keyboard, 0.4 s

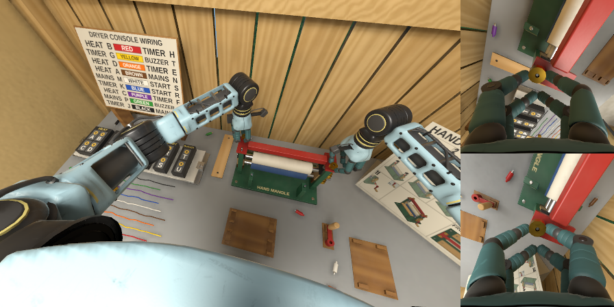R 384 531 301, 0 100 0, -20 0 98, 20, tips 19 -18 130, 19 19 131, -19 7 127, -19 -7 127. L 37 532 425, 0 100 0, 19 0 -98, 21, tips 18 18 130, 19 -19 131, -19 -7 127, -19 7 127. Base. Camera 1550, 0 84 55, 100 0 0

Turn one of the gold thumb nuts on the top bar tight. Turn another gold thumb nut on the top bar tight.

R> a2 s12 e36 x15 thumb 0 -1 0 middle 0 1 1 ring 0 -1 1 L> d4 w11 e36 x14 thumb 0 2 0 index 0 -2 0 middle 0 -2 2
